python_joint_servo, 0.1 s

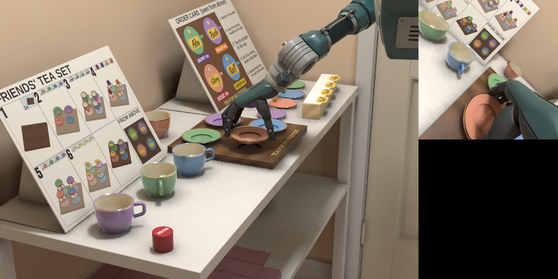R joints -14 70 -29 128 6 -54 72, 370 -265 837, 3 -1 -100, 100 -8 4, 93, tips 15 -10 124, 21 98 125, 4 97 125, -13 95 121, -28 90 109. Torso joints 768. Base. Camera 207 1291 1433, 15 -92 -36, -99 -16 -2
arm.servo_j([-0.239, 1.217, -0.510, 2.236, 0.111, -0.942, 1.248])
arm.gripper.move(0.093)
arm.move_thumb(0.015, -0.010, 0.124)
arm.move_index(0.021, 0.098, 0.125)
arm.move_middle(0.004, 0.097, 0.125)
arm.move_ring(-0.013, 0.095, 0.121)
arm.move_little(-0.028, 0.090, 0.109)
torso.move(0.768)
base.move(0.000, 0.000, 0.000)

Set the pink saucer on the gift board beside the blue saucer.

arm.servo_j([-0.240, 1.217, -0.508, 2.235, 0.112, -0.943, 1.252])
arm.gripper.move(0.078)
arm.move_thumb(0.015, -0.004, 0.125)
arm.move_index(0.020, 0.093, 0.125)
arm.move_middle(0.004, 0.095, 0.125)
arm.move_ring(-0.013, 0.095, 0.122)
arm.move_little(-0.028, 0.092, 0.108)
